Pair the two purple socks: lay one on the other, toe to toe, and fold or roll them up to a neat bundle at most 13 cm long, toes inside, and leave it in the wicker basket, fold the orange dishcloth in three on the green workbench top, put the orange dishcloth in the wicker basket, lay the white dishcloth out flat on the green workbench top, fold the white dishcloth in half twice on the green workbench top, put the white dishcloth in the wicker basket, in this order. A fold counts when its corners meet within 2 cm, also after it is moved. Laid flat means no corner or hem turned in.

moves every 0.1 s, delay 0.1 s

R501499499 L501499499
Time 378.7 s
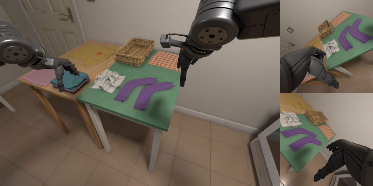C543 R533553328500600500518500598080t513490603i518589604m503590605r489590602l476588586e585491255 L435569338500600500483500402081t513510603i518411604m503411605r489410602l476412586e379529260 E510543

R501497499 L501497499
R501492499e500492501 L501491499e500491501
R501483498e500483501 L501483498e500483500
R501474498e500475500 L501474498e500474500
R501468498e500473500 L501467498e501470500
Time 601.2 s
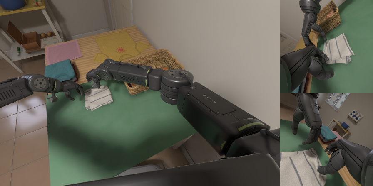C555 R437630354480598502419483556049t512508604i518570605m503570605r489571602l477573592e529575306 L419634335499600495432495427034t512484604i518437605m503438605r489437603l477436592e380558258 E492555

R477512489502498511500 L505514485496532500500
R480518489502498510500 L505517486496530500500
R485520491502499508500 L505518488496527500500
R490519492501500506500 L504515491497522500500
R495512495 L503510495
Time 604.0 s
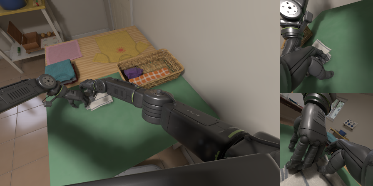C555 R424643349462592504422466552049t513509605i518570605m503570605r489571602l477573592e515584294 L421645328495599490403493476034t512484604i518438605m503438605r489437603l477436592e387566266 E492555

L501501499500500500500
Rt500498500 Lm500498501
Lm500498501
R501500498500501500500 L500502499
R501499498t500498499
R501499498500500500500t500497499 L501502499
L503502498500498501500m500497501
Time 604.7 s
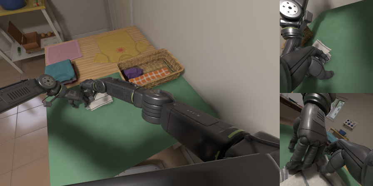C555 R424643349463593504422466553049t513509605i518570605m503570605r489571602l477573592e515584294 L421645329496599490403494476034t512484604i518438605m504438605r489437603l477436592e387567266 E492555

L505502496500497501500
L506502495500496500500
L506502495500496500500m500496502
L507502495499496500500
L507502495499496501500i500498500
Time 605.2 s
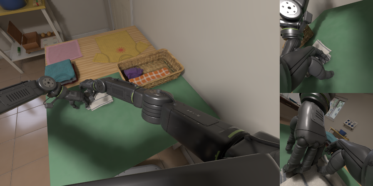C555 R424643349463593504422466553050t513508604i518570605m503570605r489571602l477573592e515584294 L422645327497599490404494472033t512484604i518438605m504439605r489437603l477436592e386566264 E492555

L507502495499497501500
L505502496500497501500m500495502
Rt500499501 Li500498500
L502502498m499494502
hold
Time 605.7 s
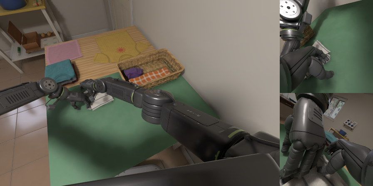C555 R424643349463593504422466553050t513507604i518570605m503570605r489571602l477573592e515584294 L424645326496599490406493467033t512484604i517437605m503439605r489437603l477436592e385566263 E492555

Lm500494502
Li500499501m500493502
Rt499499500
L503502497
L504503495499499500500m500493502
R502499499t499499499 L505503493i501499500
L505503493499498500500e499497500
L505503492
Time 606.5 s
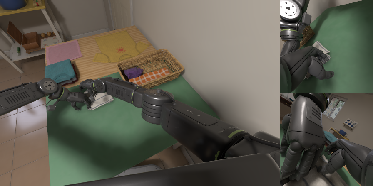C555 R424643349463593504422466553050t513508605i518570605m503570605r489571602l477573592e515584294 L425645326497599490406494466034t512484604i517437606m503437605r489437603l477436592e384566262 E492555

Rt499500500 L505503493499498501500
L504503494m501494501
hold
Lm501495502
Rt498501500 Lm501496502
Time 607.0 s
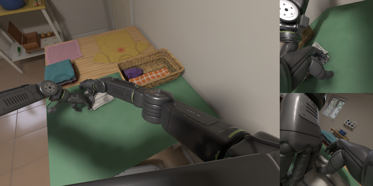C555 R424642350463593504422466553051t513507604i518570605m503570605r489571602l477573592e515584295 L426645324497599490407494464035t512484604i518436606m503436605r489437603l477436592e383564262 E492555

Li500501500
Rt498502500
R502494498 L501498497t500506500i500494499m501490501r500494500l500494500
R503486498e514492514 L501491497t500508500i500490499m501486501r500492500
R510480496501501499500e530491522 L501485497501497500500m501486501l500495500
R522480493502503498500t501500500 L501482496502491498500i500497500m500493500l500496500
R534483490503505498500 L502481493504485497500m499503499
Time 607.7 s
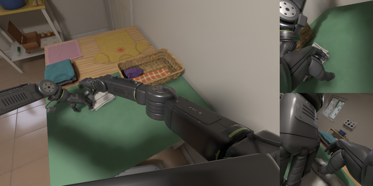C555 R425639350463593505422466553049t511508604i518570605m503570605r489571602l477573592e519582298 L426643323497599490407493464052t512491605i518429605m504424606r489430603l477430592e383563260 E492555

R545484489504507498500 L503483492505480495500m499507499
R549487489505508497500 L504486493507475494500
R542491491505508497500 L507490497509472495500
R531496493504506498500 L509494501510471496500
R521500495503504498500 L513497504510473496500
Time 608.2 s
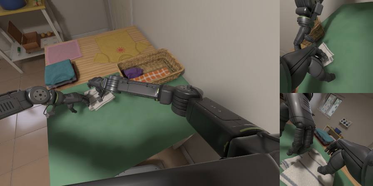C555 R441634346468594513426466558049t512508604i518570605m503570605r489571602l477572592e543589302 L427637321505600498422502438051t512492604i518429605m503429605r489429603l477427592e377559251 E492555

R517502495502503498500 L516498505510474495500
R516503494502503499500 L518499506510474495500
R518503493502503499500e514506496 L518499508511472496500
R518504493502503498500 L517499510511470497500
R518504493502503498500 L517499512512469497500
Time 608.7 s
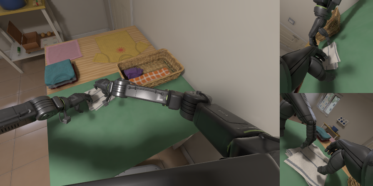C555 R449634344471594519428465561049t512508604i518570605m503570605r489571602l477573592e551594299 L433637324508599514452516414051t512492604i518429605m503429605r489429603l477427592e377564245 E492555

R518504493502504498500e512511491 L517500512512469497500
R518504494502504498500e512512490 L516500511512470497500
R513503495 L512499508510477498500
R508502497 L507499504506486499500
hold
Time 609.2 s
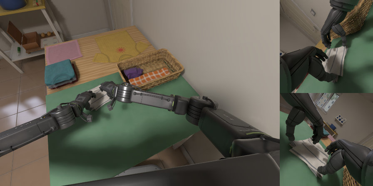C555 R456636342475594523430466563049t512508604i518570605m503570605r489571602l477572592e556597296 L439637329502595531491532406051t512492604i518429605m503429605r489429603l477427592e383581244 E492555

hold
hold
hold
R501503502 L503503501
R501506504 L505506502
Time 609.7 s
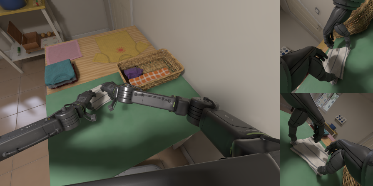C555 R457636342475594523431466563049t512508604i518570605m503570605r489571602l477572592e557598296 L440637330501594534496534406051t512492604i518429605m503429605r489429603l477427592e384583244 E492555

R501509507 L506508503
R501510507 L506509503
R501511506 L505510503
R500511504 L504511501
R500511502 L502511500
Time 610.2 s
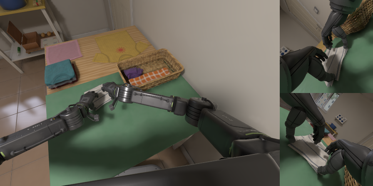C555 R457641345475594523430466563049t512508604i518570605m503570605r489571602l477572592e555598296 L442641331501594534496534406051t512492604i518429605m503429605r489429603l477427592e386586246 E492555

R500509500 L502509500
L501506500
L501503499
R501502500
Rt501498500
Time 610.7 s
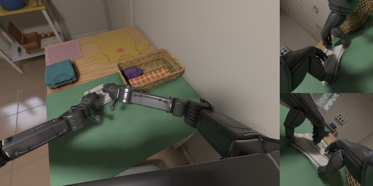C555 R456643345475594523430466563048t512510604i518570605m503570605r489571602l477573592e554599295 L442643332501594534496534406050t512491604i518429605m503429605r489429603l477427592e387588246 E492555

Lt501501500
hold
R502501501t501497501
R503501502
R505502503 Lt502502500
R507502503
R508502503t499496500
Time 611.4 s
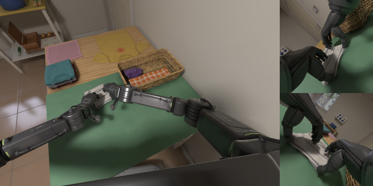C555 R457643346475594523430466563048t515510605i518570605m503570605r489571602l477572592e554599296 L442644332501594533496533406050t512491604i518429605m503429605r489429603l477427592e387588246 E492555

R508502503t497495500 L501502500t502502501
R507502503
Rt496494499 Lt501503501
Rt495494499
hold
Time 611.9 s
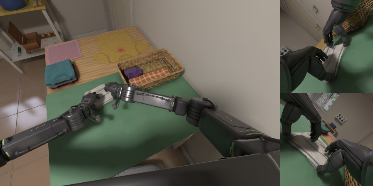C555 R459643347475594523431466563048t515510605i518570605m503570605r489571602l477572592e556598296 L442643332501594533496533406049t513491605i518429605m503429605r489429603l477427592e387588247 E492555

Rt495494499
Lt501504500
Rt495494500
R504502501
R506502502
R507502503t497495500 Lt502505500
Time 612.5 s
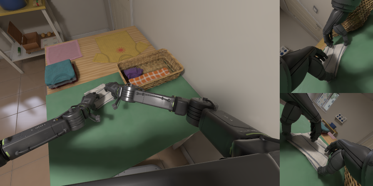C555 R459643347475594523431466563050t512508604i518570605m503570605r489571602l477573592e556598296 L442643332501594533496533406049t512491605i518429605m503429605r489429603l477427592e387588247 E492555

R508502504
R507502504t498495500
R507502503
R506502502
Lt502505499
